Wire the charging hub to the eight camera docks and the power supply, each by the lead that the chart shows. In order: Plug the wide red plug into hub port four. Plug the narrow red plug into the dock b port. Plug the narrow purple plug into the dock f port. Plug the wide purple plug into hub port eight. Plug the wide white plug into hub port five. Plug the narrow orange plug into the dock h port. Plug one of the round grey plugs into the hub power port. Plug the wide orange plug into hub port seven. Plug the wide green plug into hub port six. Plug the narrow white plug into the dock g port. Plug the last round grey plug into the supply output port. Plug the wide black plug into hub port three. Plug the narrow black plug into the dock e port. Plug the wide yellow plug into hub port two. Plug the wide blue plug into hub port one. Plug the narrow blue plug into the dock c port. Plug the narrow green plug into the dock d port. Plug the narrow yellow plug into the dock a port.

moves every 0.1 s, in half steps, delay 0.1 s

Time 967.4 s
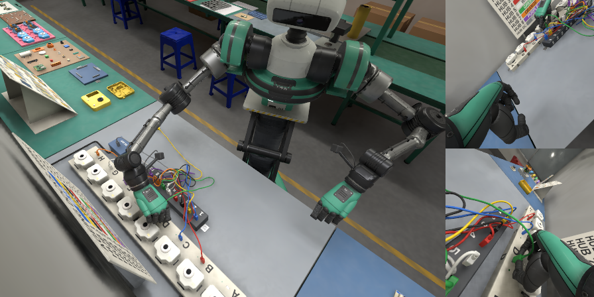C548 R455686340496598481577491437002t517534607i518556610m507545562r489542556l478542551e459640441 L582665339500600500581500559012t517472607i518435608m506456574r490460566l479461560e672623400

hold
hold
R499520504494504499500e495506515
R499526504490508498500e494514527
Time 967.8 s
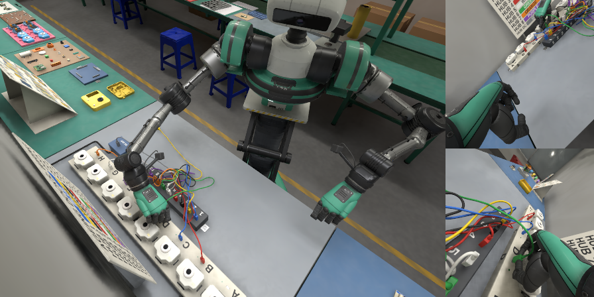C548 R455686340496598480576490436002t517534607i518556610m507545562r489542556l478542551e459640442 L582665339500600500581500559012t517472607i518435608m506456574r490460566l479461560e672623400

R501530504493506496500
R502534502
R500530500
R502530500502500500500
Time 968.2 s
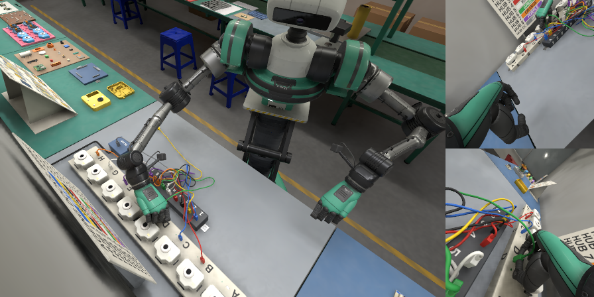C548 R455687340497597476574486434002t517534606i518557610m507545562r489542556l478542551e458641445 L582665339500600500581501559012t517472607i518435608m506456574r490460566l479461560e672623400

hold
hold
R502524500t504522487i506476482r500501500
R502518500t503516492i504483487m500499503r500500502l500499501
R502512500500500500500t501504498i501498495m500499506r500498506l501499503
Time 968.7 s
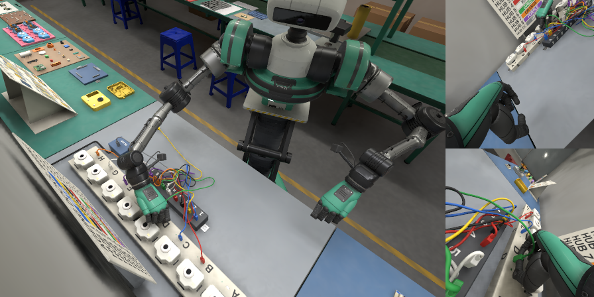C548 R455687340497597476574486434002t517534606i518557610m507545562r490543556l478542551e458642445 L582665339500600500581501559012t517472607i518435608m506456574r490460566l479461560e672623400

R502504500t500494500i499509497m500499510l501497506
R502500500t501492501i499510499m500500510r500499507l501498507
R500496498t501491502i499510500
R497492497t500496501i499504501m499501504r500500502
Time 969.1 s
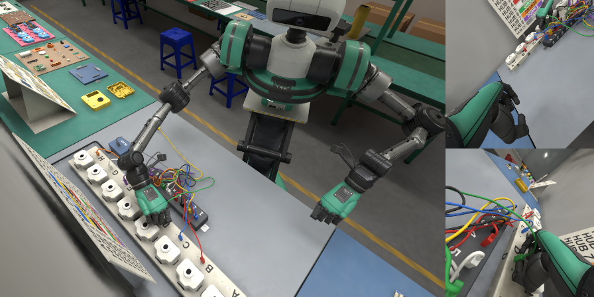C548 R455687340497597476574486434009t517529606i518564607m507543572r490541563l479539557e458642446 L582665339500600500581500559012t517472607i518435608m506456574r490460566l479461560e672623400

R495488495t500499500m499500501r500500501
R491476492t500501499i500499500m500500499
R490462490
R491440492500502500500t500501500
